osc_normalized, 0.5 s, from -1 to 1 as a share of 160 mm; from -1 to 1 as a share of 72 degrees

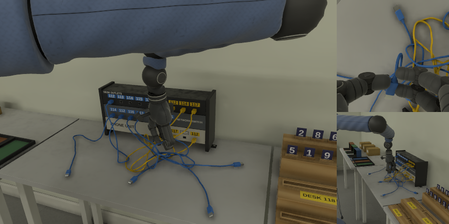R 622 -389 127, 11 -4 -99, 74 67 6, 5, tips 0 -15 157, 15 13 159, -15 13 160. Base. Camera -197 -680 624, 87 29 -39, 30 -95 -4

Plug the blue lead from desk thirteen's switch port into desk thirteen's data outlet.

[0.103, 0.756, -0.001, 0.009, -0.025, 0.310, 1.00, 0.000, -0.034, 0.025, 0.000, 0.028, 0.018, 0.000, 0.031, 0.020, 0.000, 0.000, 0.000]
